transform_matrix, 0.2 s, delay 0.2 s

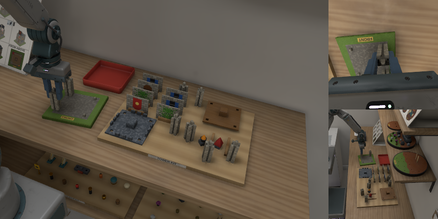R 462 114 81, 0 0 -100, -16 99 0, 23. Camera -165 -442 685, 75 22 -63, 35 -93 9
matrix: -0.987 -0.160 0.003 0.462 -0.160 0.987 0.002 0.114 -0.003 0.001 -1.000 0.081; gripper: 0.023

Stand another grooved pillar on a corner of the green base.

matrix: -0.987 -0.160 0.002 0.462 -0.160 0.987 0.002 0.114 -0.002 0.001 -1.000 0.070; gripper: 0.000
